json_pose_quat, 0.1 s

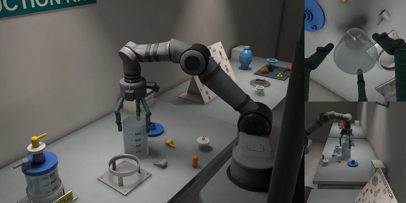R 547 -16 128, -1 0 -100, -100 1 1, 111. Camera -172 782 740, 56 -71 -42, -79 -61 -2
{"arm": {"position": [0.547, -0.016, 0.128], "rotation": [0.004, 0.702, -0.712, -0.003], "gripper": 0.111}}

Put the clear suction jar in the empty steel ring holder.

{"arm": {"position": [0.547, -0.017, 0.128], "rotation": [0.004, 0.702, -0.712, -0.004]}}
